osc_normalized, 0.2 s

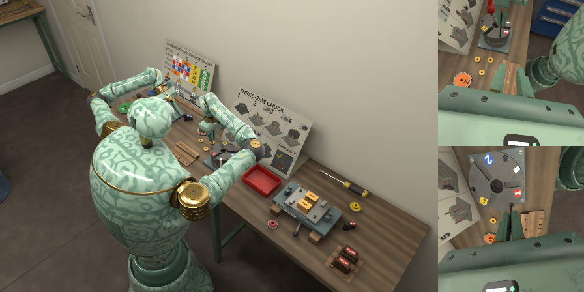R 447 51 158, 1 1 -100, -99 -12 -1, 5. L 396 230 231, 0 -71 -70, -100 0 0, 22. Base. Camera -298 -771 1212, 49 51 -71, 70 -72 -3

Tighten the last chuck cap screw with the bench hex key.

[0.009, 0.000, 0.004, -0.005, -0.003, 0.699, 0.99, 0.000, 0.000, 0.000, 0.000, 0.000, 0.000, 0.61, 0.000, 0.000, 0.000]
